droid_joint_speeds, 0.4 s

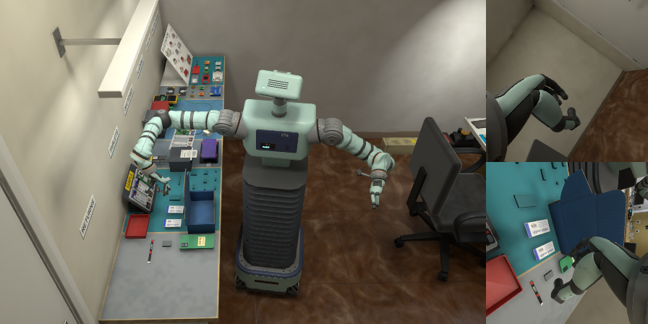R joints -13 87 24 99 142 -96 -90, 383 -492 169, 52 -13 -84, -32 89 -33, 33, tips 13 8 93, 13 71 93, 6 37 62. L joints -2 57 36 136 76 -75 34, 430 401 271, 56 5 -83, -82 17 -54, 12, tips 15 -22 90, 14 -56 92, 6 -37 62. Torso joints 245. Base. Camera 1545 49 1450, -74 -10 -66, -14 99 0

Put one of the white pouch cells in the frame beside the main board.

[0.28, 0.18, -0.53, -0.02, 0.15, -0.30, -0.33, 0.59, 0.000, 0.000, 0.000, 0.000, 0.000, 0.000, 0.000, 0.000, 0.000, 0.00, 0.00, 0.00, 0.00, 0.00, 0.00, 0.00, 0.86, 0.000, 0.000, 0.000, 0.000, 0.000, 0.000, 0.000, 0.000, 0.000, 0.000, 0.000, 0.000, 0.000]
